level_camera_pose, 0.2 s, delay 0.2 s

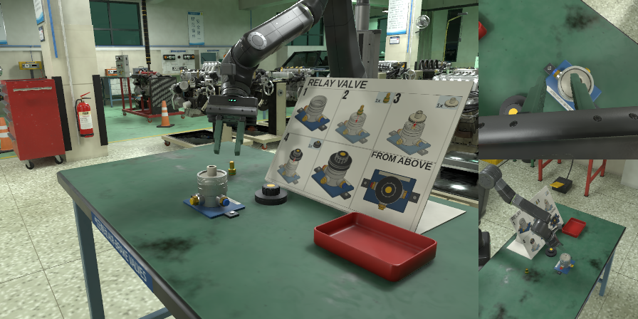R -31 181 778, -13 77 -62, -99 -8 12, 34. Camera 1111, -1 26 97, 100 3 0
R492545445487577438401492512034

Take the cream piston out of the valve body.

R484547443476565428405498530034
